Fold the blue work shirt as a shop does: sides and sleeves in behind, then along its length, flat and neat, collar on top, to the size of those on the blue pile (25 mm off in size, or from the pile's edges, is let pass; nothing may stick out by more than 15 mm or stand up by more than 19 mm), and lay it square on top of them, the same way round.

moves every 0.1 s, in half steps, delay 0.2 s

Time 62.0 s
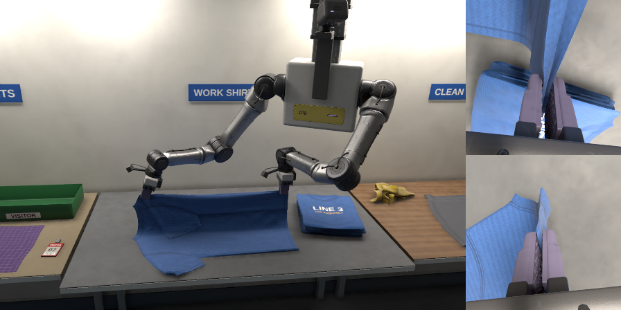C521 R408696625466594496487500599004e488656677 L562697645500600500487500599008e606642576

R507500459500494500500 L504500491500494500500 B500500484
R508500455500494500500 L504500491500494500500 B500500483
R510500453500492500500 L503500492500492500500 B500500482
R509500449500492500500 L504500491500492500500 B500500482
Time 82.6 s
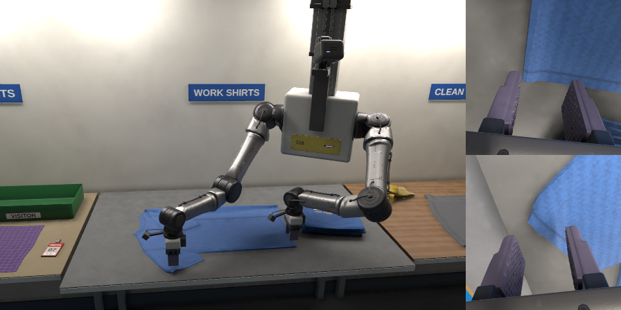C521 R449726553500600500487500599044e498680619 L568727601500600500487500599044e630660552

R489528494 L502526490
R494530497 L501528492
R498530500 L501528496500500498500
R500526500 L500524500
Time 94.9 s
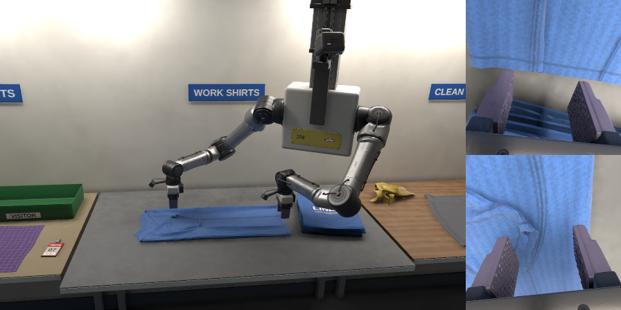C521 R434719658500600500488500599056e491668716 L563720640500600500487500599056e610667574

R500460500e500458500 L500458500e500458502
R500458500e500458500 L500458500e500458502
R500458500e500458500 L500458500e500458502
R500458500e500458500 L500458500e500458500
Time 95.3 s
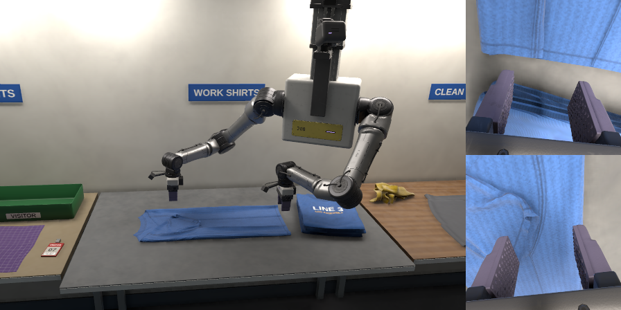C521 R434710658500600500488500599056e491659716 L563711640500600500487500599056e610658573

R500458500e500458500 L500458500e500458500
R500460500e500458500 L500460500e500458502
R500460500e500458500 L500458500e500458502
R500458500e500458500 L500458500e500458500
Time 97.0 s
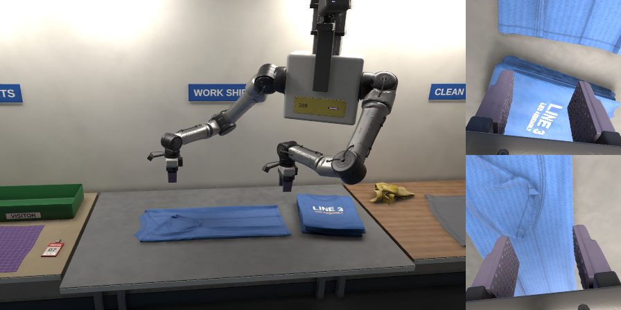C521 R434687657500600500488500599056e492635716 L563688641500600500487500599056e610634574

R548502484500500500510 L516504489500508500500
R561502478 L523506486500508500500
R572502474500498498511 L527506483500508500503
R578504471 L528506481500510500500
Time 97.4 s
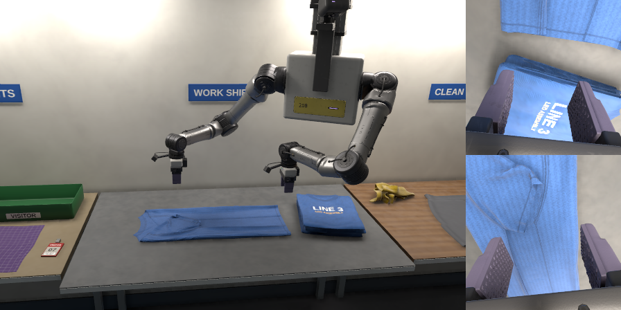C521 R441687655499600500488500599074e495637717 L565689639500600500490500600056e612634572

R576502473498500500507 L526506482500510500500
R563502477498500500500 L523506486500508498500
R550502482500500498503 L520504489500506498500
R535500486 L512502490498504500500
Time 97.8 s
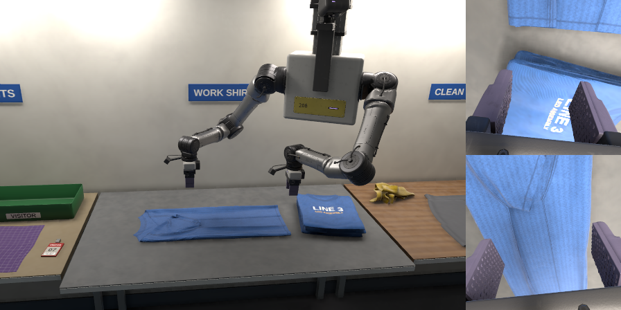C521 R456688650500600500487500599091e502640718 L571690635500600500497500600059e616633568

R522500492 L507502493498504500500
R511500496 L504500499500502500500
L500500500
hold
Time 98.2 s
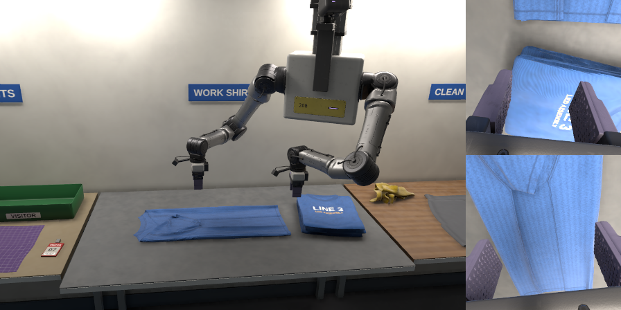C521 R465688647500600500487500599094e505642717 L574691633500600499501501600059e618632566

hold
hold
L498498502502502500500
L493494507504502503500e503506505
L485490514507504507500e512516510
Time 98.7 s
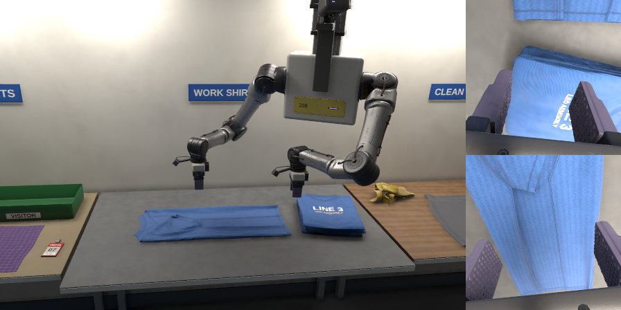C521 R465688646501600500487500599094e505642717 L574691633500600500501500600059e618632566

L478488520510506512500e523528518
L471484523512508514500e530538526
L468480521511510516500e539546533
L465476516511510518500e548550541
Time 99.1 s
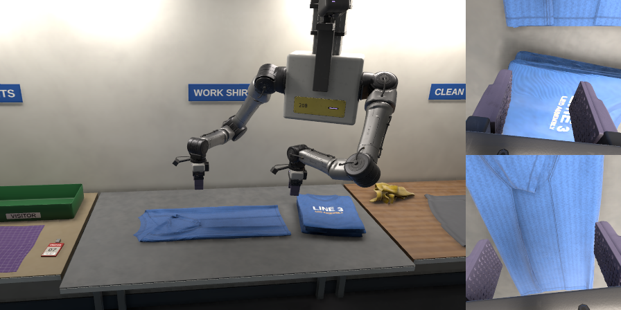C521 R465688646501600500487500599094e505642717 L571689636496600504504496600059e621635568

L464476506511508520500e554552548
L466480496508508522500e561554556
L475486483504506521500e568554563
L485490471500504520500e573552570
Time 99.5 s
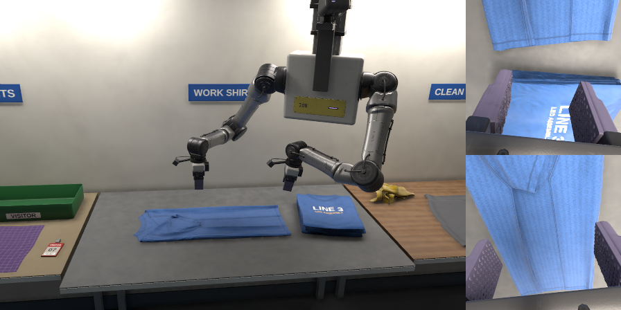C521 R465688646501600500487500599094e505642717 L564684639484598514512488599059e630645576

L498500457495504517500e578548575
L512512445490502512500e581540579
L529522438487502506500e585532584
L548530435484502501500e585524584
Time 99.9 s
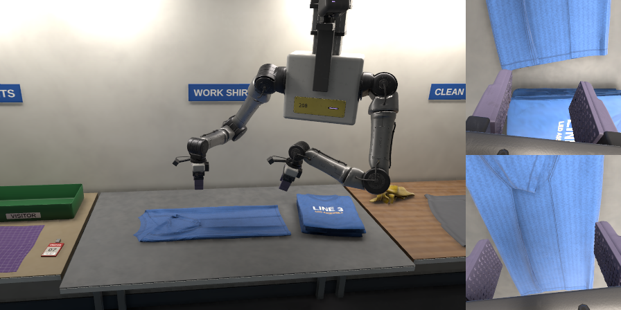C521 R465688646501600500487500599094e505642717 L560682633471594515518489598059e645656590

L564538436483502495500e583516584
L578542439481502491500e581508581
L589544443480504484500e578500577
L596542450483506483500e571494570
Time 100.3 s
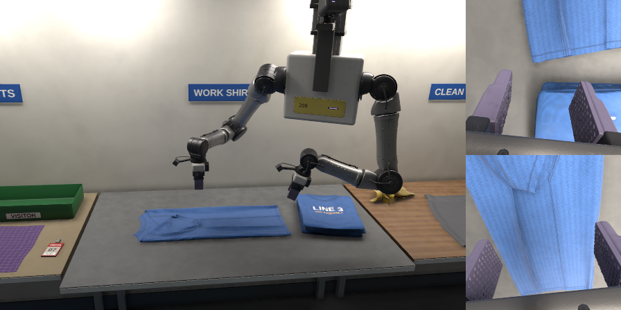C521 R465688646501600500487500599094e505642717 L569688620470595506520500598059e663661608

L597538456483508481500e564490564
L594534464485508479500e557486557
L586526473489508480500e547486547
R500500500 L573520480491506482500e538486537
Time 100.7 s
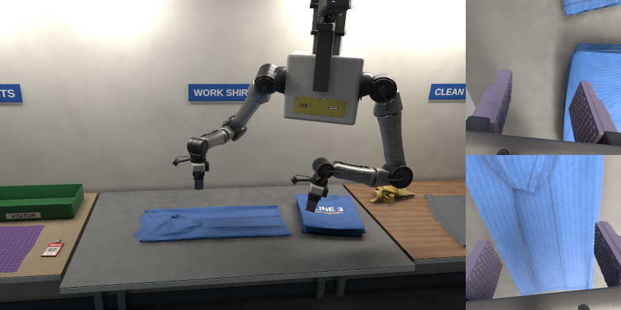C521 R465688646501600500487500599094e505642717 L589697609481598495525509597059e678660622

L559514486492506486500e530488528
L540510491495504491500e519492518
L521506494497502493500e508496510
hold
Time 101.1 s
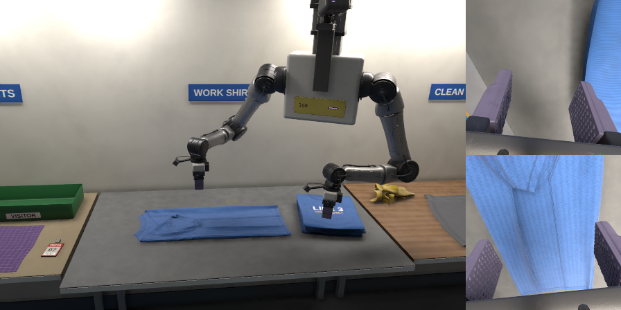C521 R465688647501600500487500599094e505642717 L606702604494599489532512594059e688657631

hold
hold
hold
hold
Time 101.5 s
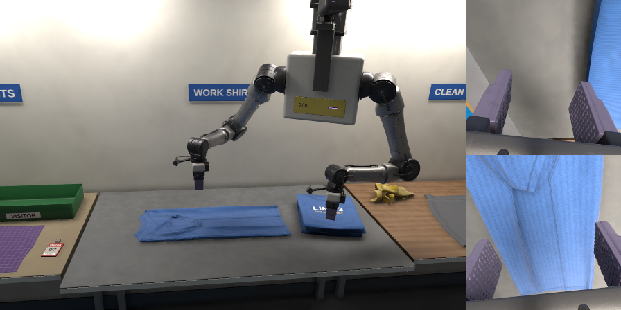C521 R465688647501600500487500599094e505642717 L608702603496599488532512594059e688657632

R504502499500496500500
R513510498502488500500
R523518496502480500500e510506500
R534524494504470501500e519512495
R546530490504460499500e523514494
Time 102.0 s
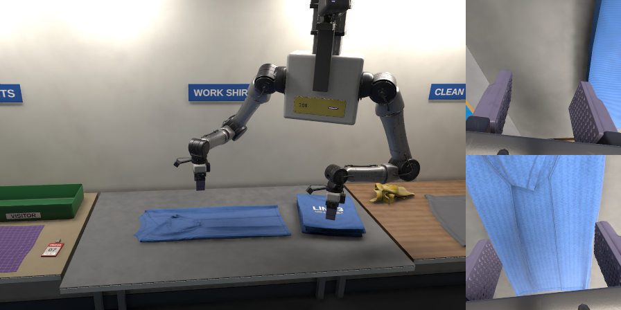C521 R467690646500600501481499598094e505642718 L608702603496599488532512594059e688657632

R557534488504450499500e525514494
R566538485504442499500e530518493
R576540483507434497500e534520490
R587540479505426497500e537518488
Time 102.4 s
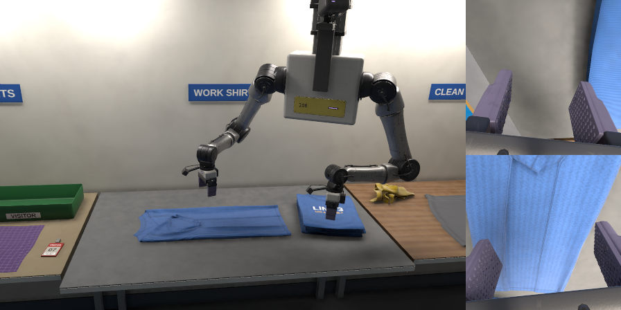C521 R477696644500600504451497587094e510645717 L608702603496599488532512594059e688657632

R596538476503420496500e541518489
R602534475503416496500e543520489
R607528470500414498500e545520488
R612522467498412498500e547518486
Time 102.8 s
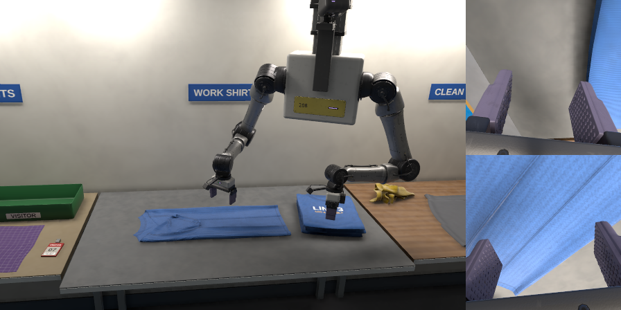C521 R496704640499600507413496549094e518649715 L608702603496599488532512594059e688657632

R613516467498410498500e547516486
R612508467496410497500e548514484
R610502467494412497500e547512486
R605494468494416499500e545510486
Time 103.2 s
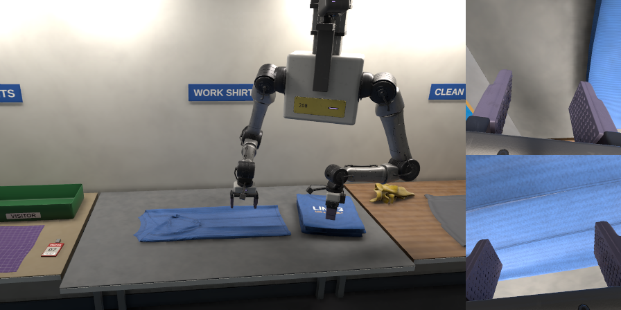C521 R519709633497600505401497485094e527652712 L608702603496599488532512594059e688657632

R599490469492422501500e541510487
R591486469491430503500e539508487
R582482474491436503500e535506488
R573480476493444503500e530504489
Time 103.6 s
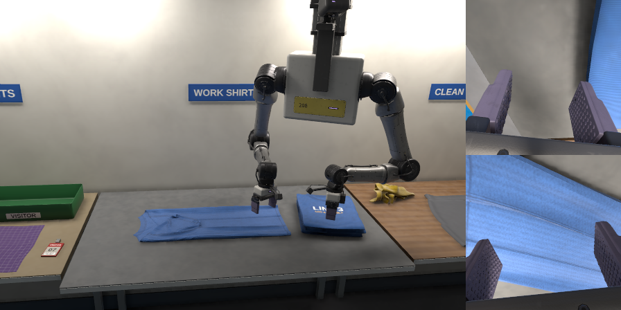C521 R541708626496600498427496432094e537655709 L608702603496599488532512594059e688657632

R560482482493452503500e526504492
R548486484493464503500e521502494
R532488490496474501500e515500497
R519492493496484501500e509500497
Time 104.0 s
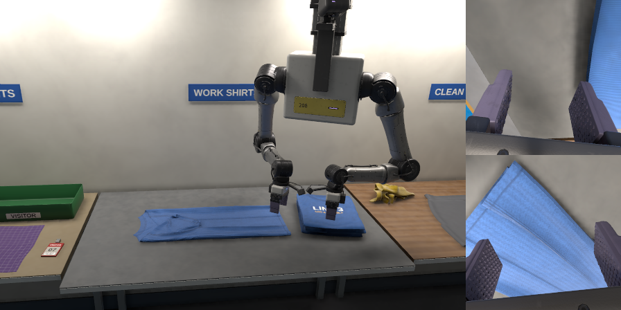C521 R556704621496599491458490410094e543656706 L608702603496599488532512594059e688657632

R509496495 L500500500
R502500500500498500500
R500500500
hold
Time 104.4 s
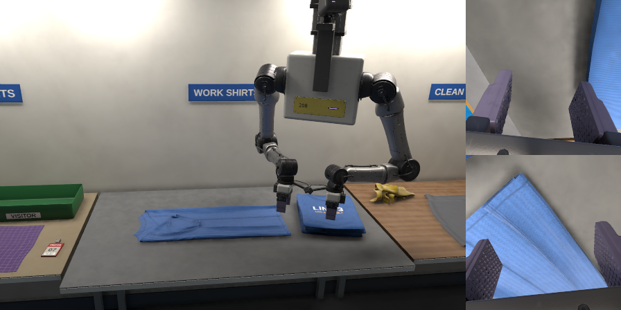C521 R559702620496599488468487406094e546656706 L608702604496599488532512594059e688657632

hold
B500500497
B500500490
B500500481
B500500472
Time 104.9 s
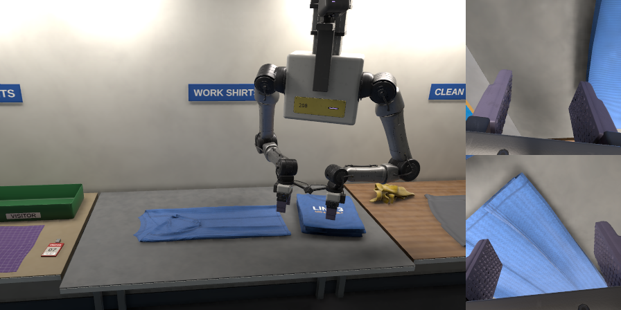C521 R559702620496599489468488406094e546656706 L608702603496599488532512594059e688657632

B500500463
B500500455
B500500447
B500500440
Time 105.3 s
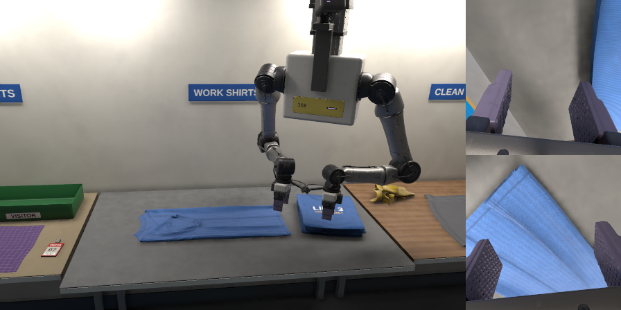C521 R556702623495599489461488409094e549656710 L603702603495599489539512591059e686657625

B500500433
B500500428
B500500424
B500500421
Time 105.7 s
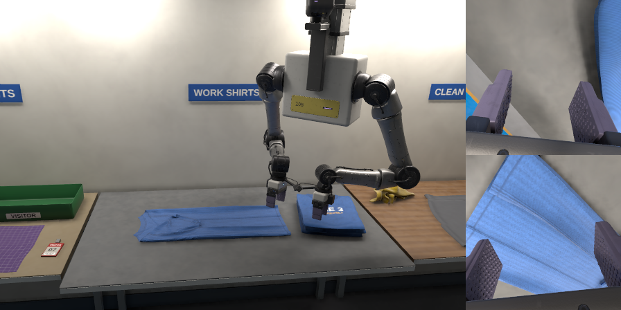C521 R550702632493599490443488419094e562656720 L592702603493599490557512581059e676657606

B500500418
B500500417
B500500416
B500500417
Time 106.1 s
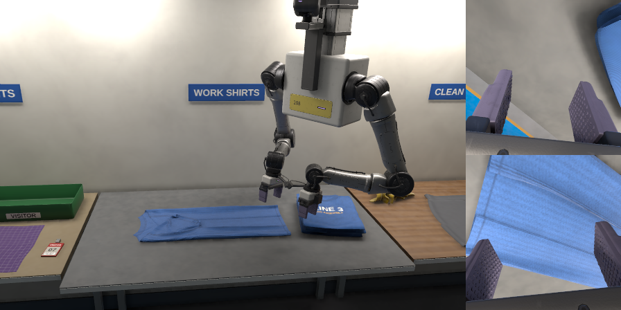C521 R546702643491599492428488432094e574656725 L581702605491599491572512568059e666657593

B500500418
B500500420
B500500424
B500500429
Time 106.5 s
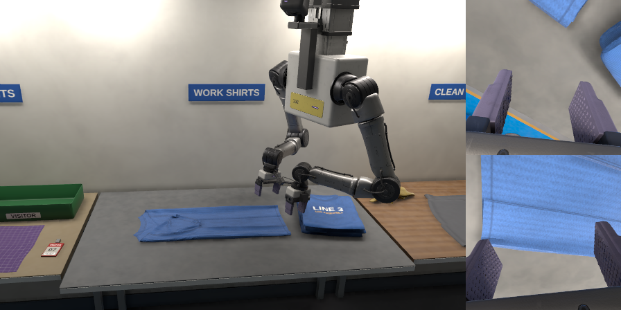C521 R544702656489599494413488452094e591656729 L569702611489599494587512548059e648657579

B500500434
B500500440
B500500448
B500500455
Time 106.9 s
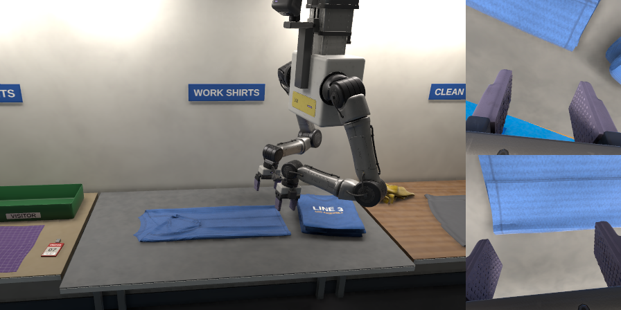C521 R545702669488599497404488473094e609656729 L559702620488599496596512527059e626657569

B500500463
B500500472
B500500482
B500500491
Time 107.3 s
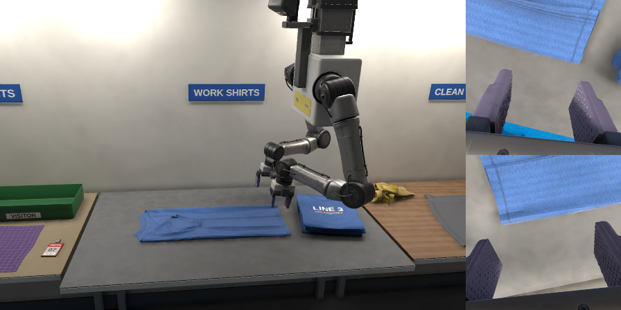C521 R547702676488599498402488486094e617656727 L554702625488599498598512514059e616657566

hold
hold
R500502500500500500497 L500502500
R504510501 L504510501
R510520502500500500489 L510518500500500500497
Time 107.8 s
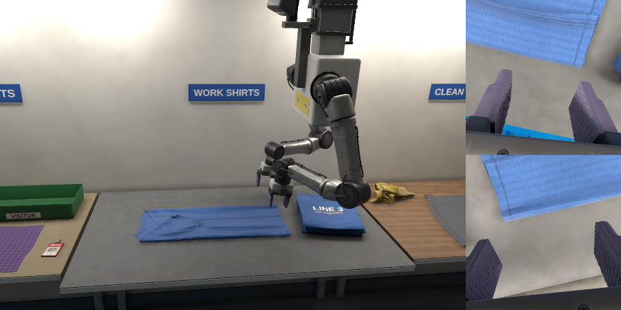C521 R547702677488599499401488488094e618656727 L554702626488599498599512512059e614657566

R518532503 L520532500
R524546502500500500478 L526546501
R530556503 L530558501
R532562506500498500484 L532562502
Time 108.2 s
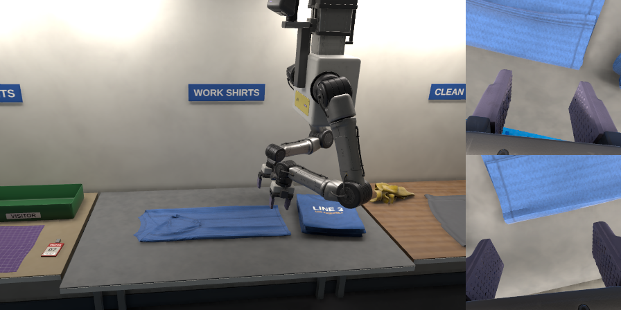C521 R549706677488599499401488488086e620656728 L556706626488599498598512512059e616656566

R530562505 L530562501500498500494
R526558505500500500486 L526558501500498500491
R520552504 L520552502
R512548502500500500493 L514546500
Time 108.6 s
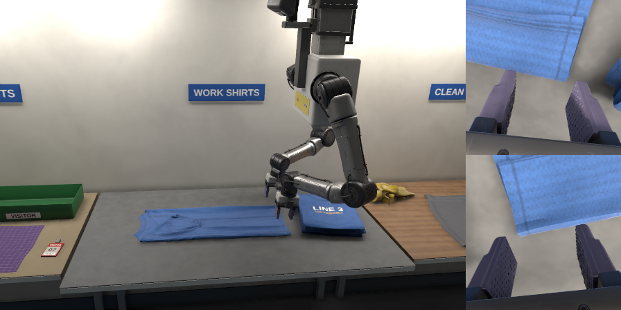C521 R555719678488599499402488487061e622654730 L562719626488599498598512513050e620656566

R506542501 L508540501
R502536498 L502536498
R500530498e495504491 L500532498
R500528500e495504491 L498528500
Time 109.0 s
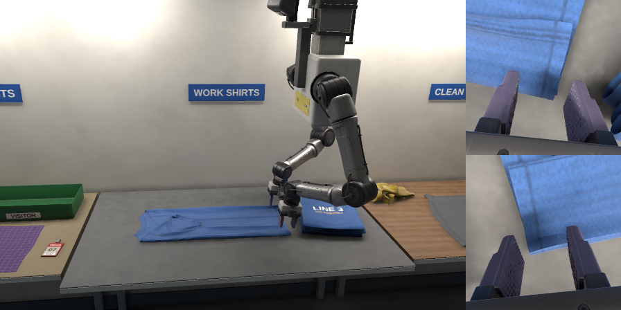C521 R558729679488599499402488487045e621654730 L565729627488599498598512513047e621656568

R500522502e495504495 L498522502
R498516502e494502497 L500516500
R498510500 L500510500
R500506498 L500506500
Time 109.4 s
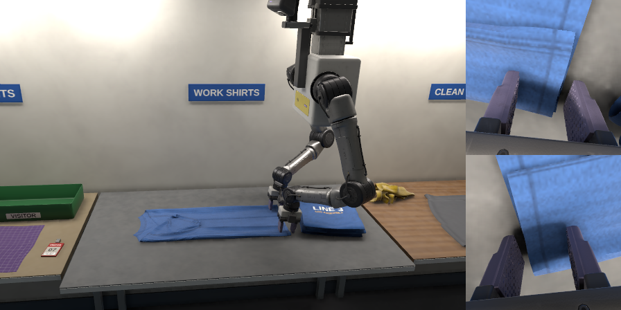C521 R559735678488599499402488487045e620655728 L565735626488599498598512513047e619657570

L500504500
R500502500500498500493 L500502500500500500491
R498502500 L498502500
R494502499500500500485 L496502499500500500483
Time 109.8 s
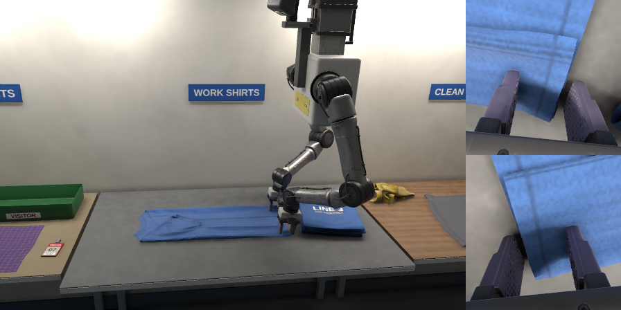C521 R558737678488599499402488487046e619656728 L565737626488599498598512513047e619657570

R492502501 L492502499
R488502500500500500477 L490502498500500500490
R490500498 L492500499
R494500499500500500490 L492500499500500500490
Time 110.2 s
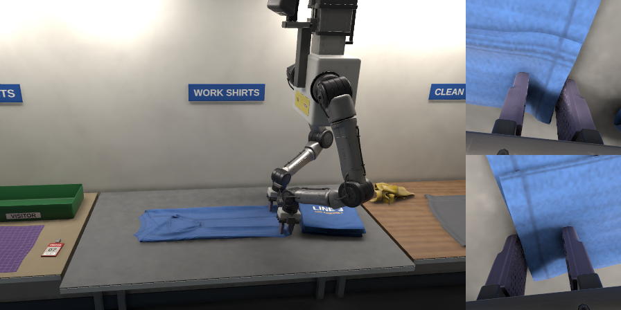C521 R557737678488599499402488487033e619656728 L564737626488599498598512513027e618657570

R494502499500500500492 L492502499
R492502499500500500490 L494502497500500500492
R492502499 L492502497
R494502499500500500495 L494502497500500500495
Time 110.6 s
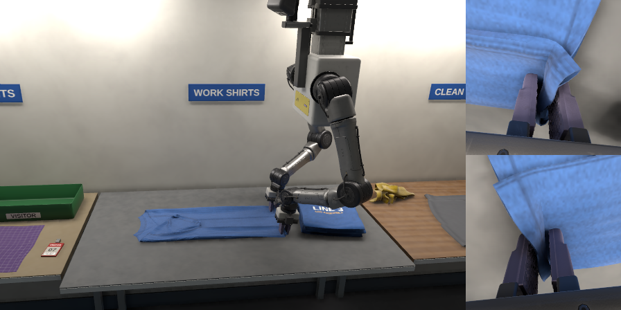C521 R555737678488599499402488487012e617656727 L562737626488599498598512513012e617657571

R492502499500500500495 L492502499500500500495
R492502501 L492502499
L494502499
hold
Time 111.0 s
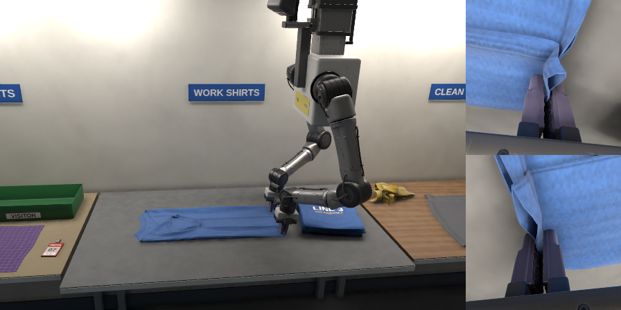C521 R554737678488599499402488486005e616657727 L561737626488599499598512513005e616658570

R500502500500500500490
hold
R500500500 L500500498
hold
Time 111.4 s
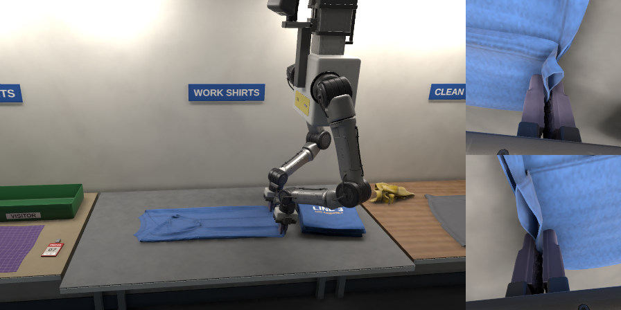C521 R554737678488599499402488486005e616657727 L561737626488599499598512513005e616658570

hold
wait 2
R500498500 L500498498
R500486500e502484498 L500486500e500486502
R500470500e500468498 L500470500e499468504
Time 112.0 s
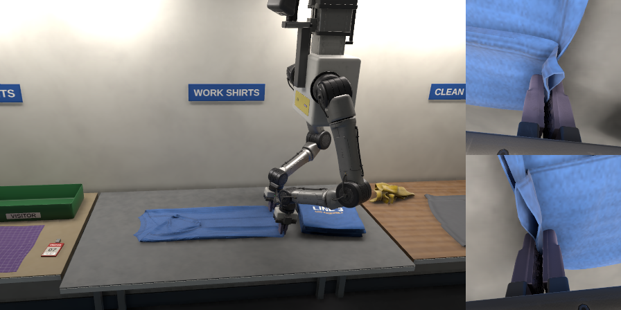C521 R554737678488599499402488487005e616657727 L561736626488599499598513513005e616658570

R500456500e500456500 L500456500e500456502
R498446500e504454503 L500446500e500454498
R500446500e504454503 L500448500e500456498
R500454500e502456502 L500454500e500458500
